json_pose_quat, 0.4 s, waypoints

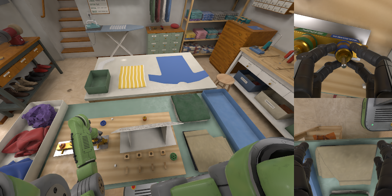R 105 -496 186, 0 0 -100, 0 100 0, 126, tips 18 -74 147, 18 74 147, -18 74 147, -18 -74 147. L 407 321 86, 0 0 -100, 22 -97 0, 23, tips 20 20 146, 18 -19 146, -18 -9 144, -18 15 145. Base. Camera 107 -9 852, 65 -7 -76, -10 -99 0
{"right": {"position": [0.105, -0.496, 0.186], "rotation": [0.000, 0.000, -1.000, 0.000], "gripper": 0.126, "thumb": [0.018, -0.074, 0.147], "index": [0.018, 0.074, 0.147], "middle": [-0.018, 0.074, 0.147], "ring": [-0.018, -0.074, 0.147]}, "left": {"position": [0.407, 0.321, 0.086], "rotation": [0.001, 0.994, 0.113, -0.002], "gripper": 0.023, "thumb": [0.020, 0.020, 0.146], "index": [0.018, -0.019, 0.146], "middle": [-0.018, -0.009, 0.144], "ring": [-0.018, 0.015, 0.145]}, "base": [0.000, 0.000, 0.000]}

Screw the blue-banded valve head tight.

{"right": {"position": [0.106, -0.496, 0.186], "rotation": [0.001, 0.000, -1.000, 0.000]}, "left": {"position": [0.411, 0.323, 0.087], "rotation": [0.000, 0.970, 0.242, 0.000], "gripper": 0.034, "thumb": [0.018, 0.025, 0.147], "index": [0.018, -0.025, 0.146], "middle": [-0.018, -0.026, 0.146], "ring": [-0.018, 0.025, 0.146]}}
